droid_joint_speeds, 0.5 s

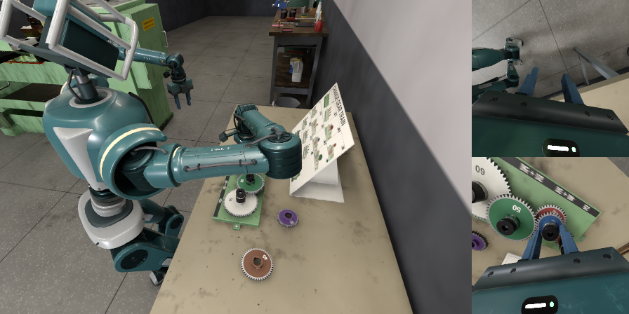R joints 103 46 -110 115 -86 76 -103, 409 -179 85, 0 1 -100, 18 98 1, 36. L joints 120 61 -122 112 -79 80 -44, 419 292 132, 0 0 -100, 100 0 0, 46. Torso joints 392. Base. Camera -33 -674 687, 47 59 -66, 77 -64 -3

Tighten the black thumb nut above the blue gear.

[-0.02, 0.01, 0.04, 0.01, -0.01, 0.03, -1.70, 1.00, 0.00, 0.00, 0.00, 0.00, 0.00, 0.00, 0.00, 0.58, -0.001, 0.000, 0.000, 0.000]
